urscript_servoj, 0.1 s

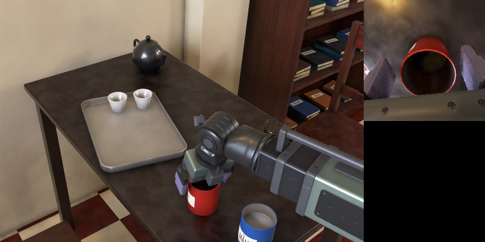R joints -14 35 20 -8 -74 29, 546 93 825, 30 -7 -95, -24 -97 0, 94. Torso joints 529. Camera 38 562 1482, 64 -51 -58, -61 -79 3
servoj([-0.2366, 0.035, 0.020, -0.1471, -1.2959, 0.5038])
rq_move(0)
set_torso([0.529])

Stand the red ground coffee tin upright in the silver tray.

servoj([-0.2377, 0.034, 0.019, -0.1505, -1.2921, 0.5059])
set_torso([0.511])
